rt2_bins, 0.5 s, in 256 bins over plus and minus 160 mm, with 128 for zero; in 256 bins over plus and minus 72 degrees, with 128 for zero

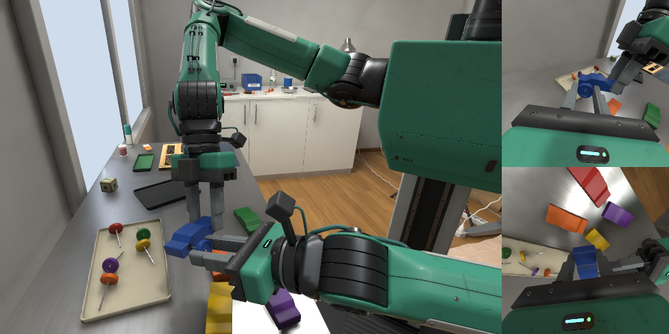R 552 -343 942, 26 24 -93, -6 97 24, 40. L 613 -288 948, 11 -96 -24, -99 -11 -1, 29. Camera 861 -51 1238, -77 -49 -41, -55 84 2

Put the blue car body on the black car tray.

0 128 128 128 128 128 128 186 128 122 126 127 128 128 255
